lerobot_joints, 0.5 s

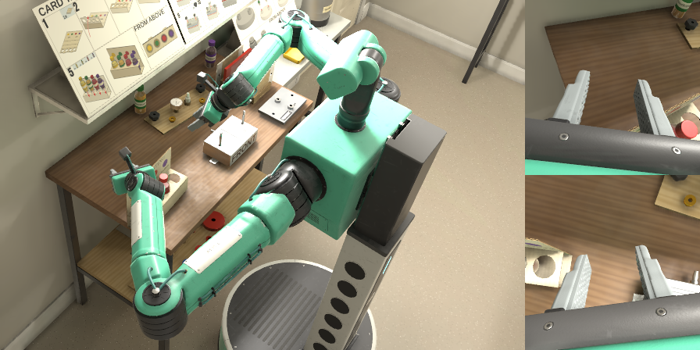R joints 91 21 -91 122 -125 85 78, 517 36 194, 55 19 -81, 41 -91 6, 46. L joints 42 87 -55 133 -136 30 43, 536 324 187, 77 -38 -51, -43 -90 1, 46. Torso joints 584. Base. Camera -318 1137 1459, 32 -61 -73, -81 -57 13
{"right_j1.pos": 90.7, "right_j2.pos": 20.6, "right_j3.pos": -90.6, "right_j4.pos": 121.9, "right_j5.pos": -125.3, "right_j6.pos": 84.9, "right_j7.pos": 78.0, "right_grip.pos": 42, "left_j1.pos": 42.4, "left_j2.pos": 87.4, "left_j3.pos": -54.6, "left_j4.pos": 133.0, "left_j5.pos": -135.6, "left_j6.pos": 29.6, "left_j7.pos": 43.0, "left_grip.pos": 42, "t1.pos": 584.5, "forward.pos": 0.0, "left.pos": 0.0, "turn_left.pos": 0.0}

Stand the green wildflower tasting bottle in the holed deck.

{"right_j1.pos": 85.8, "right_j2.pos": 34.3, "right_j3.pos": -96.0, "right_j4.pos": 121.7, "right_j5.pos": -144.0, "right_j6.pos": 84.3, "right_j7.pos": 89.1, "right_grip.pos": 42, "left_j1.pos": 48.8, "left_j2.pos": 53.4, "left_j3.pos": -56.0, "left_j4.pos": 128.3, "left_j5.pos": -155.6, "left_j6.pos": 66.7, "left_j7.pos": 56.7, "left_grip.pos": 42, "t1.pos": 584.9, "forward.pos": 0.0, "left.pos": 0.1, "turn_left.pos": 0.0}
